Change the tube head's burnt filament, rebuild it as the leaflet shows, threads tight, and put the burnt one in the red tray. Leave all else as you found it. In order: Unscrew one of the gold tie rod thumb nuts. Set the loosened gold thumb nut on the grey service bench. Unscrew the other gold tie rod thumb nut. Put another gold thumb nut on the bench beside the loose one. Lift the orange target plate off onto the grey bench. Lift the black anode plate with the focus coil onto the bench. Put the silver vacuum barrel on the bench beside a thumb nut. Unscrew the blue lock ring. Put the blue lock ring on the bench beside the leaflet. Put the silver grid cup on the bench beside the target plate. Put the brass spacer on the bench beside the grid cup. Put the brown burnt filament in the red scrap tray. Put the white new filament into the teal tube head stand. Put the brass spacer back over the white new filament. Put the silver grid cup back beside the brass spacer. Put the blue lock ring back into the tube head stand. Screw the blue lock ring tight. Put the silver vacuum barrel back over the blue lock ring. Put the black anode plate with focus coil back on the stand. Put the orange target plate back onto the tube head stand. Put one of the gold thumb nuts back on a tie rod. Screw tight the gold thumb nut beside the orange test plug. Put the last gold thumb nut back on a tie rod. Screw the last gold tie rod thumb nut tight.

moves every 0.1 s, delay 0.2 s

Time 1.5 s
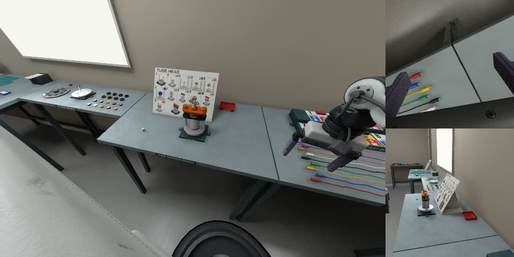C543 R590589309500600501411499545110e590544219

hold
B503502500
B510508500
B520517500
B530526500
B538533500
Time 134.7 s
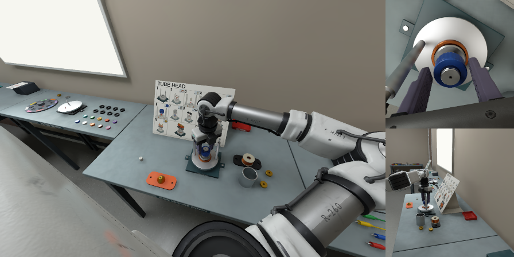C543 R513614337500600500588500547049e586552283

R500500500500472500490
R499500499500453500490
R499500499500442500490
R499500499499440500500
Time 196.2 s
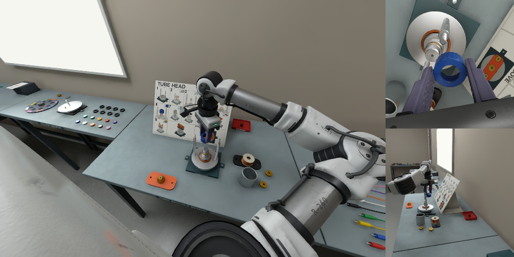C543 R512601339501600500451500587041e586556286

R499518498
R499511500
R500504500
hold
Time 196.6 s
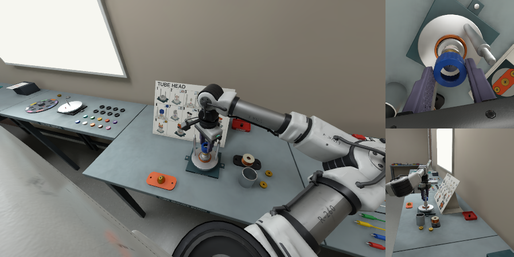C543 R513608335500600500446500584041e587560285

hold
hold
R499502500
R499504500
R499505500
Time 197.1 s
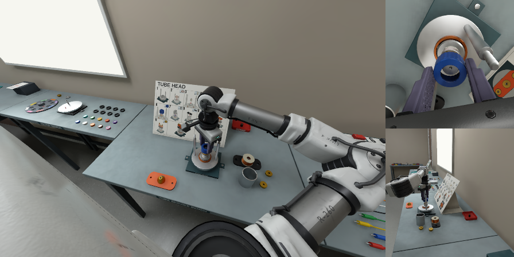C543 R513609336500600500446500584041e588560285

R500505500
R500505500
R500506500
R500506500
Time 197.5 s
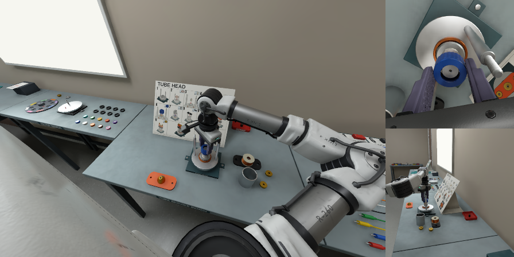C543 R513611336500600500446500584041e588561285

R500506500
R500505500
R500505500
R500504500
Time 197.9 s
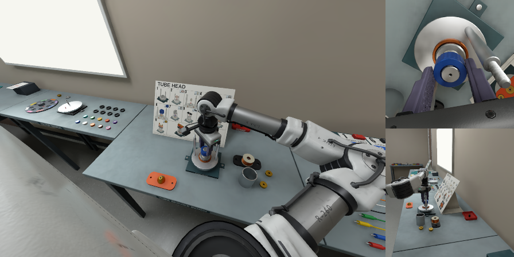C543 R512613336500600500446500584041e588562285

hold
hold
R500501500500505500500
R500501500500514500500
R500501501500531500500
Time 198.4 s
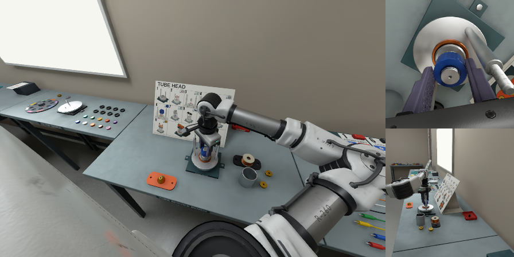C543 R512614336500600500446500584041e588562285

R500501501500546500500
R500501501501555500500
R500501501501557499500
R501501501500557499500
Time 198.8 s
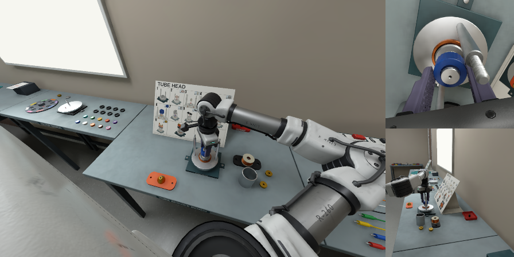C543 R512614336500600500490500600041e587557284

R501501501500557500500
R501501501501557500500e497487496
R501501501501554500500e500500499
R501501501500536500500
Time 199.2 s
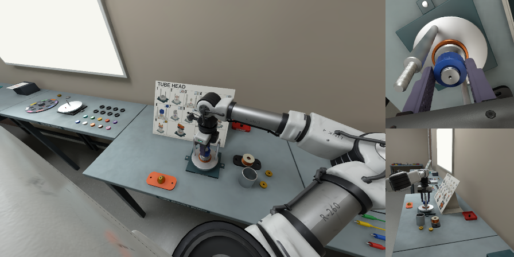C543 R513614336500600500564501577041e586550283

hold
hold
hold
R500501500500498499510
